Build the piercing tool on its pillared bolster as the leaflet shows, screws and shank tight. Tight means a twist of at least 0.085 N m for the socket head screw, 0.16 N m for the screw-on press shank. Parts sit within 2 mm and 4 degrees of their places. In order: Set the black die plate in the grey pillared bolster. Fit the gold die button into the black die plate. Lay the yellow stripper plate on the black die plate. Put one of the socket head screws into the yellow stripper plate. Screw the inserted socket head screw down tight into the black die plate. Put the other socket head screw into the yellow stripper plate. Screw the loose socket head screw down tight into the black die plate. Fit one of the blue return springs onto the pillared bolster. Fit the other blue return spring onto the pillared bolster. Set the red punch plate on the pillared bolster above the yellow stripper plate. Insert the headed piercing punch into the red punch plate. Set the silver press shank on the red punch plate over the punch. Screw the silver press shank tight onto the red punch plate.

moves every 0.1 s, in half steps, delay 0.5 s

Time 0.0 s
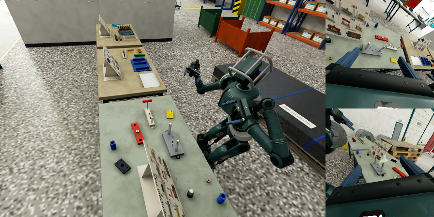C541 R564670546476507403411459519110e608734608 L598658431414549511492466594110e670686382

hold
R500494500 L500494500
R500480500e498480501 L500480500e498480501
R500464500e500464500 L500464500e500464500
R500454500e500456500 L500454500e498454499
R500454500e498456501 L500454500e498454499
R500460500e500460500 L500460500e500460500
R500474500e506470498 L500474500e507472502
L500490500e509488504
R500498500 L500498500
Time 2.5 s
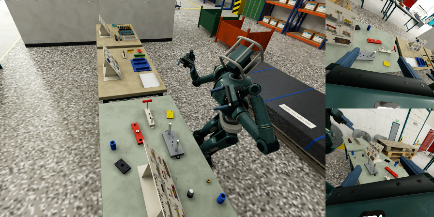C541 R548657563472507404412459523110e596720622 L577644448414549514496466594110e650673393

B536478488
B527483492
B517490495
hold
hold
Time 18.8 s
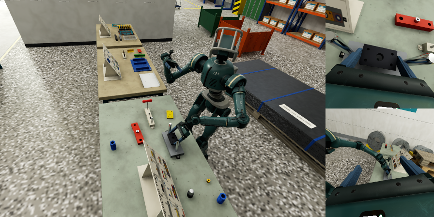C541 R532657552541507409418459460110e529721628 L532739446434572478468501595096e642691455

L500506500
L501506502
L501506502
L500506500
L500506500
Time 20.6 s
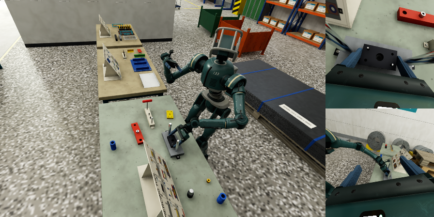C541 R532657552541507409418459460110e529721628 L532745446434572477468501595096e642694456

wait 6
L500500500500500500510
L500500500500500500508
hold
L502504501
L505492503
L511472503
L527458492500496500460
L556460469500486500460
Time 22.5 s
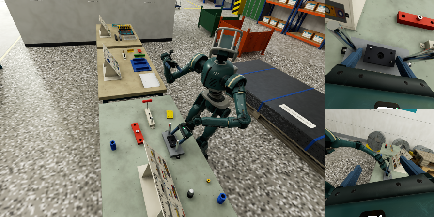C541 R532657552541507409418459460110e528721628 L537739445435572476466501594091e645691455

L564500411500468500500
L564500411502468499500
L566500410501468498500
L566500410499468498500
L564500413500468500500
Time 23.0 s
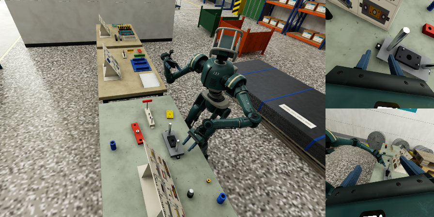C541 R532657552541507409418459460110e528721628 L559736421445572457439500579042e662686454

L564504413500468500500
L565506415499468498500e498494499
L556512426499472498500
L539516447500480500500
L523518471500488500500
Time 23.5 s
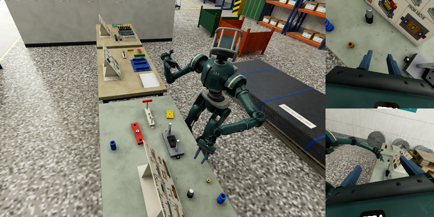C541 R532657552541507409418459460110e528721628 L577735397461573444418500557042e667684455

L511508487
L501502498
hold
hold
hold
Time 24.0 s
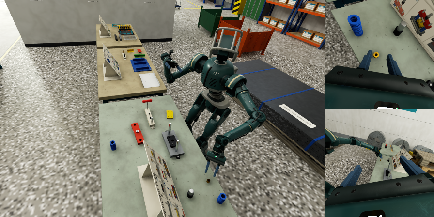C541 R532657552540507409418459460110e529721628 L590739381474573437408500538042e666684455

hold
hold
L498502501
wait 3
L498514492
L494528487
L492538488
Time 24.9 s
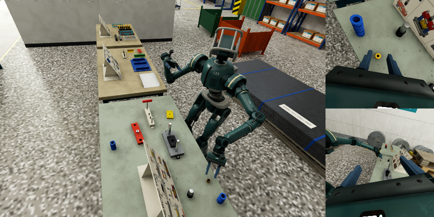C541 R532657552541507409418459460110e529721628 L590739380475573437407500537042e666685455

L495538489
L498532492500500500500
L499524498
L500512500
hold
hold
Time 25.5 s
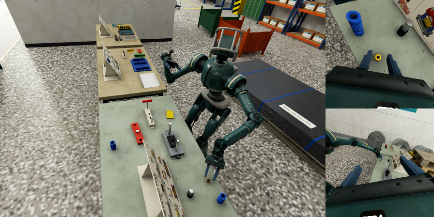C541 R532657552541507409418459460110e529721628 L589746377475573437407500537042e661688455

hold
hold
L500500500500500500460
L500500500500500500460
L500500500500500500460
hold
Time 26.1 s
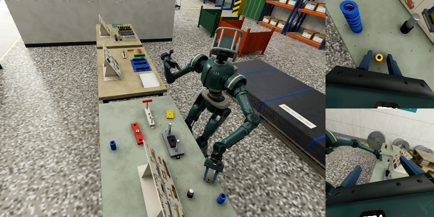C541 R532657552541507409418459460110e529721628 L589750377475573437407500537042e660690455

hold
hold
hold
hold
L502472508
L504446520
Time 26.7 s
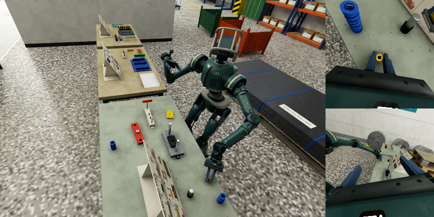C541 R532657552541507409418459460110e529721628 L589750377475573437407500537019e660690455

L499436548500504500500
L490440574500510500500
L467454587500518500500
L444472589502522499500
L429486585502524499500e484498496
L418494584500528500500e471500494
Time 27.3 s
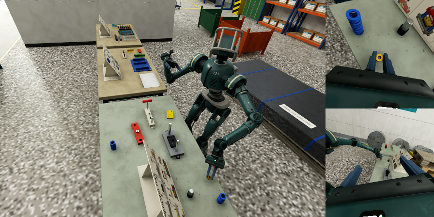C541 R532657552541507409418459460110e529721628 L589742380475573437407500537019e663687455

L417498582500528500500e465510495
L417500582500528500500e462514497
L419502581500528500500
L417500582501528502500
L419500581501526502500
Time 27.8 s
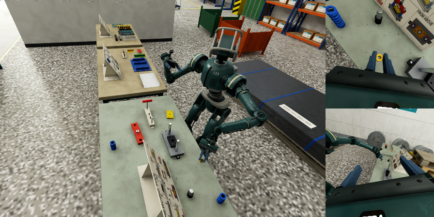C541 R532657552541507409418459460110e528721628 L574733405462573443417501557019e666683455

L419500581500526500500
L419504581500528500500
L424508576500526500500e441508506
L442516558500520500500
L462518540500514500500
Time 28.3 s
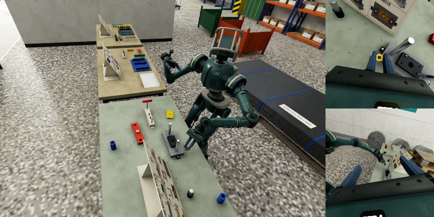C541 R532657552541507409418459460110e528721628 L551734428448573455435500576019e653688454

L483516520
hold
hold
hold
hold
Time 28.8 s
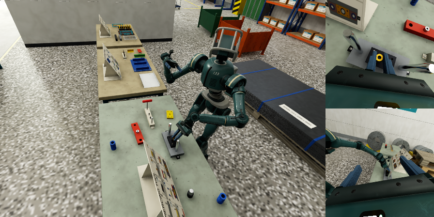C541 R532657552540507409418459460110e528721628 L533736444441573466451501587019e641690455

L502500501500500508500
L502502501501502516500
L502506501499500519500
L502504499499500517500
L500506500499500511500
L500508500
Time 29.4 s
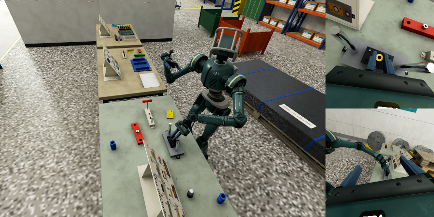C541 R532657552541507409418459460110e528721628 L532738446440573467452501588019e639692456

L502506499
hold
L504502499
L504504501499500498500
L502504499500500492500
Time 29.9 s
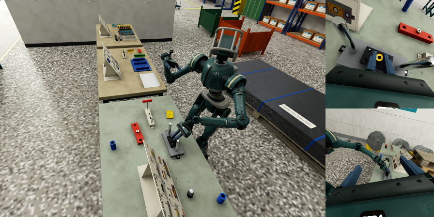C541 R532657552541507409418459460110e528721628 L533739446431564467453495588019e644695456

L500506500502500485500
L498506501503500480500
L496506501501500481500
L496504501
L498504501
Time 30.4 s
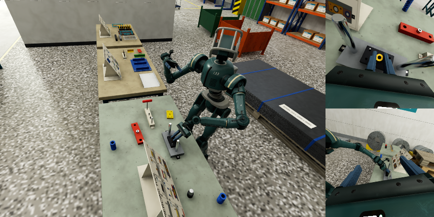C541 R532657552541507409418459460110e528721628 L533740446432565467453496588019e644695456

hold
hold
hold
L498500501500500500510
hold
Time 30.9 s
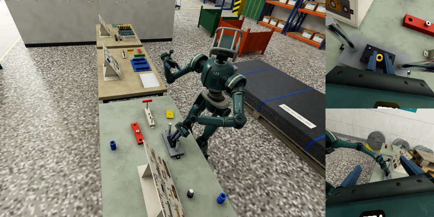C541 R532657552541507409418459460110e528721628 L533741446440573467453501588018e639694457

hold
hold
L504486501
L509464504
L519450524500502500500
L529452558500506500500e523478491
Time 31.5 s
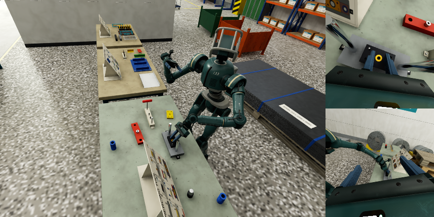C541 R532657552541507409418459460110e528721628 L532742446440573468453501588028e639694457

L526462584499512498500e513484494
L511478597501514498500e492496500
L497492607501516498540e474502503
L492498609499518498540
L490498609499518498540
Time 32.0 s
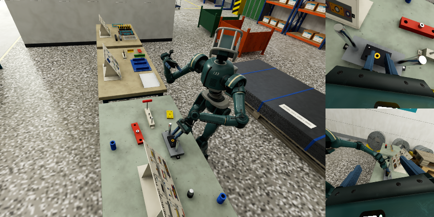C541 R532657552541507409418459460110e529721628 L536732452439573469455500589028e643690455

L489500607501518498540
L487502608501518498540
L487500608501518498540
L489502607501518498540e441510525
L489508607499518498536e438510530
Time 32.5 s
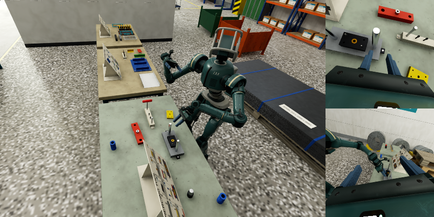C541 R532657552541507409418459460110e528721628 L536729478437574477467501594043e638690456

L489520601500516500500e442518536
L490538595502514499500e450528537
L493548571502512499500
L497548538
L500536515500504500500
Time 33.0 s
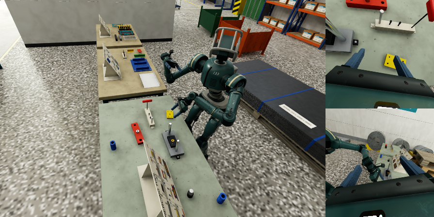C541 R532657552541507409418459460110e528721628 L532730511436576489485502599093e619694463

L501516504
hold
L500500500
hold
L496508499
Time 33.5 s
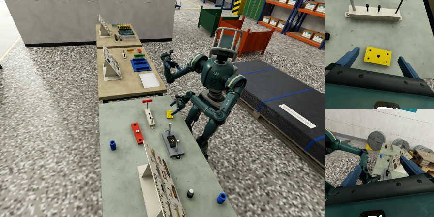C541 R532657552541507409418459460110e528721628 L530741526436576495494501600110e612701470

L487522498
L485534498
L487536498
L491534498
L496528501
L500518500
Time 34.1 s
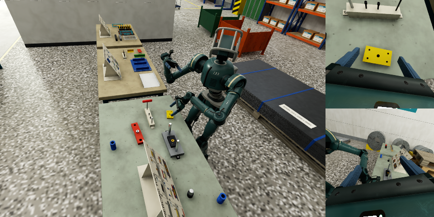C541 R532657552541507409418459460110e528721628 L529744526435576495495501600110e612703471

L500508500
hold
hold
L500500500500500500460
L500500500500500500460
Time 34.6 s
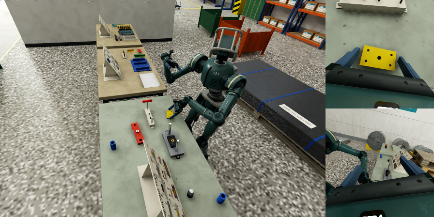C541 R532657552541507409418459460110e528721628 L527752526435576495495502600110e612707473

L500500500500500500460
L500500500500500500460
L500500500500500500490
L500500500500500500490
L500500500500500500490
hold
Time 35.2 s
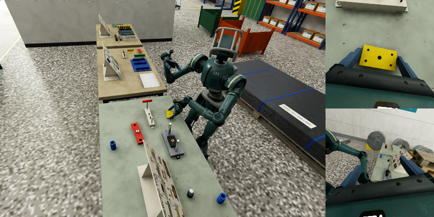C541 R532657552541507409418459460110e528721628 L527753526435576495495501600096e612707473

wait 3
L500470500
L500438500e488466489
L498408499e482448487
L500390500
L502384493500498500500
L504388484
L509398460501496502500
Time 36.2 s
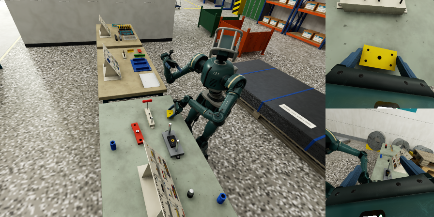C541 R532657552541507409418459460110e528721628 L527747526436577495495501600096e611704472

L517414437501494502500
L523440414499492502500
L526464401498490501500
L528482394500488500500e578482461
L530492394501488502500
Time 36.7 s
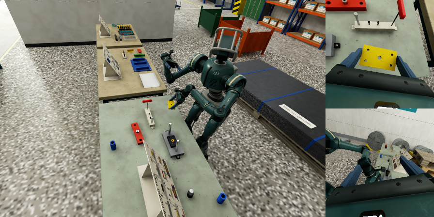C541 R532657552541507409418459460110e528721628 L528721523436577495494501600096e608692469

L531496391500488500500
L531498391500488500500
L529498392498488501500
L527502392498488501500
L520512394500488500500
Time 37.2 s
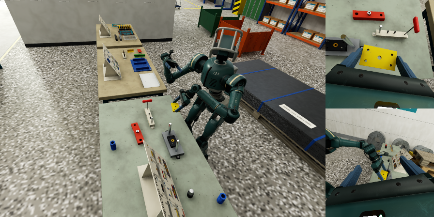C541 R532657552541507409418459460110e528721628 L536709495436576489483500599096e629684457

L508528398500490500500
L490550413498492501500e513506501
L473566429498494501500
L460578453
L452582472501498502500
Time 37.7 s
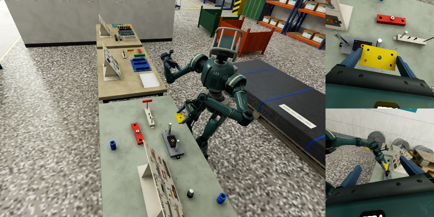C541 R532657552541507409418459460110e528721628 L543710468438576483474500596096e645683453

L456568486
L469548494
L484522501498500501500
hold
L499496502
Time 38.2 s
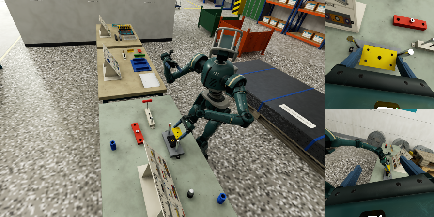C541 R532657552540507409418459460110e528721628 L538727448439576479468501595096e647687454

hold
hold
hold
hold
L501494502
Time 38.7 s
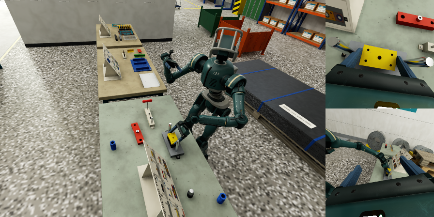C541 R532657552541507409418459460110e528721628 L532737446439576478468501595096e640692456

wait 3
L500498500
L500502500
L501506502501502502500
L502508501
L502506499500500500500
L500506500
L501506502
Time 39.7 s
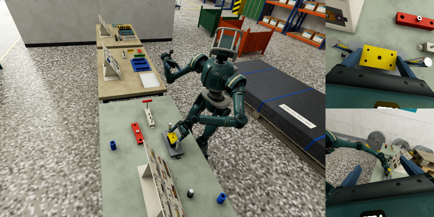C541 R532657552541507409418459460110e528721628 L532736446439576478468501595096e640692456

L502506501
L500510500
L500508500
L500504500
hold
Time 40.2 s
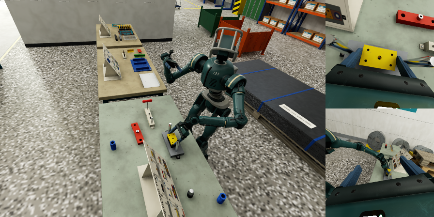C541 R532657552541507409418459460110e528721628 L532739446439576479468501595096e640693456

hold
L500502500500500500510
L500502500500500500508
hold
hold
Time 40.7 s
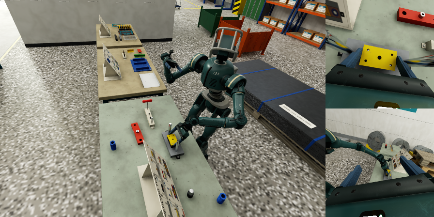C541 R532657552541507409418459460110e528721628 L532741446438576479468501595096e640694457

L505488503
L512462505
L529436508500498500500
L549422513500496500500
L563416515500492500500
